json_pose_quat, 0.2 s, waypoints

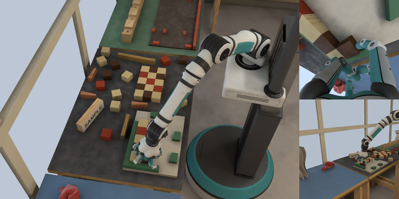R 464 539 70, 22 2 -98, -9 100 0, 39, tips 0 28 100, 39 -12 146, 16 22 109, -16 22 109, -39 -12 147. Base. Camera 220 1347 1467, 17 -63 -76, -97 -25 -1
{"arm": {"position": [0.464, 0.539, 0.070], "rotation": [0.111, -0.043, 0.993, 0.006], "gripper": 0.039, "thumb": [0.000, 0.028, 0.100], "index": [0.039, -0.012, 0.146], "middle": [0.016, 0.022, 0.109], "ring": [-0.016, 0.022, 0.109], "little": [-0.039, -0.012, 0.147]}, "base": [0.000, 0.000, 0.000]}

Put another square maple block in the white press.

{"arm": {"position": [0.456, 0.527, 0.093], "rotation": [0.062, -0.035, 0.997, 0.003], "little": [-0.039, -0.013, 0.147]}}
